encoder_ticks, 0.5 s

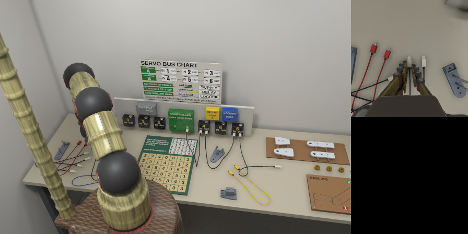R joints -41 54 31 64 -9 21 29, 573 454 23, 16 6 -98, 34 -94 0, 12. Torso joints 355. Base. Camera -543 -373 1264, 74 24 -63, 27 -96 -5
1580,2665,2402,2773,1944,2291,2383,12,355,0,0,2048

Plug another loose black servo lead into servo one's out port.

1578,2519,2422,2886,1948,2303,2370,0,355,0,0,2048
